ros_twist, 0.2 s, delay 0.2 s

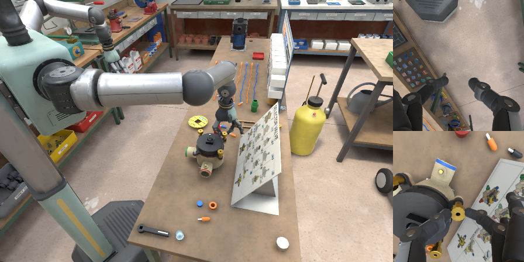R 577 -400 158, 0 0 -100, 86 -51 0, 19, tips 0 -20 144, 23 82 144, 0 17 146, -23 78 145. L 456 301 286, 0 1 -100, -1 100 1, 32, tips 0 26 145, 23 -103 129, 0 -24 147, -23 -100 131. Base. Camera -65 -874 857, 53 54 -65, 69 -72 -5

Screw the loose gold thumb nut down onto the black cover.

right_twist: {linear: {x: 0.000, y: 0.000, z: 0.000}, angular: {x: 0.00, y: 0.00, z: 0.00}}
right_gripper: {position: 0.023}
right_thumb: {thumb_x: 0.000, thumb_y: -0.007, thumb_z: 0.002}
right_index: {index_x: 0.000, index_y: 0.000, index_z: 0.000}
right_middle: {middle_x: 0.000, middle_y: 0.009, middle_z: 0.004}
right_ring: {ring_x: 0.000, ring_y: 0.000, ring_z: 0.000}
left_twist: {linear: {x: 0.000, y: 0.000, z: 0.000}, angular: {x: 0.00, y: 0.00, z: 0.00}}
left_gripper: {position: 0.032}
left_thumb: {thumb_x: 0.000, thumb_y: 0.000, thumb_z: 0.000}
left_index: {index_x: 0.000, index_y: 0.000, index_z: 0.000}
left_middle: {middle_x: 0.000, middle_y: 0.000, middle_z: 0.000}
left_ring: {ring_x: 0.000, ring_y: 0.000, ring_z: 0.000}
cmd_vel: {linear: {x: 0.000, y: 0.000}, angular: {z: 0.00}}
